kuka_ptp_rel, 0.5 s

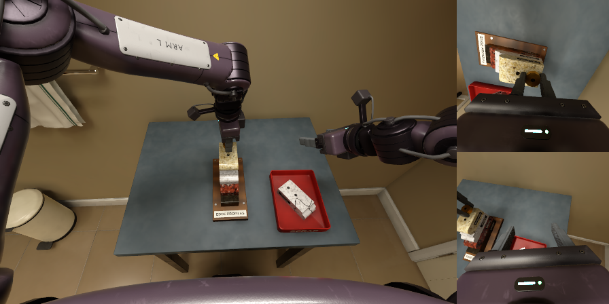R joints 132 91 -136 134 -45 -19 -74, 487 -263 212, 67 23 -71, 31 -95 0, 78. L joints 117 -3 -131 80 -53 33 -89, 523 -17 150, 0 0 -100, 99 12 0, 29. Torso joints 831. Base. Head -2 53. Camera 129 -5 633, 60 -2 -80, -4 -100 0

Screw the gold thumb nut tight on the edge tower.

R: PTP_REL {A1 0.13, A2 0.19, A3 0.13, A4 0.04, A5 -0.25, A6 0.13, A7 0.00}
L: PTP_REL {A1 2.15, A2 -1.30, A3 -2.90, A4 1.20, A5 4.42, A6 1.70, A7 -57.35}
L: GRIP(0.0)
SET_torso({t1 -0.9})
